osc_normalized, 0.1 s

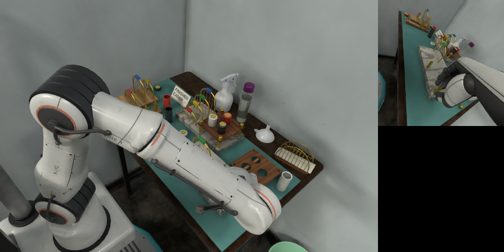R 437 -242 79, 7 7 -100, 68 73 10, 18, tips 21 46 177, 34 86 178, 9 85 177, -14 58 86, -30 57 77. Base. Camera 44 -465 808, 51 52 -69, 75 -66 5

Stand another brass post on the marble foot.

[0.000, 0.000, 0.000, 0.000, 0.000, 0.000, 0.57, 0.000, 0.000, 0.000, 0.000, 0.000, 0.000, 0.000, 0.000, 0.000, 0.000, 0.000, 0.007, 0.001, 0.000, 0.009, 0.000, 0.000, 0.000]
